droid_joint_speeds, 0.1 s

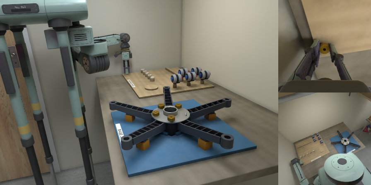R joints -114 95 84 107 -97 -95 19, 464 418 36, 0 0 -100, -20 -98 0, 25. Torso joints 594. Base. Camera 181 -1066 419, 23 91 -35, 96 -26 -6

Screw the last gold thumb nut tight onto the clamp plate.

[0.00, 0.03, -0.06, 0.00, -0.05, -0.04, -0.01, 1.00, 0.000, 0.000, 0.000, 0.00]
